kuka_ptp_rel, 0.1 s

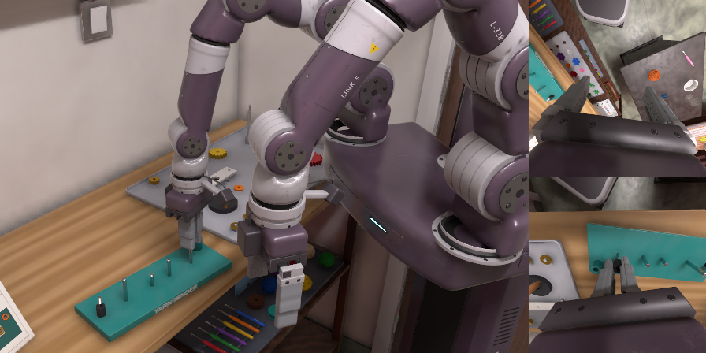R joints 1 33 29 105 0 14 45, 399 -193 77, 0 0 -100, 72 70 0, 15. L joints -4 8 22 114 0 36 4, 378 169 233, 0 0 -100, 0 100 0, 94. Torso joints 735. Base. Camera 623 717 743, -33 -81 -48, -93 36 5

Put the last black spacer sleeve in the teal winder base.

R: PTP_REL {A1 -0.01, A2 0.31, A3 0.11, A4 -0.19, A5 -0.03, A6 -0.22, A7 0.05}
R: GRIP(0.0)
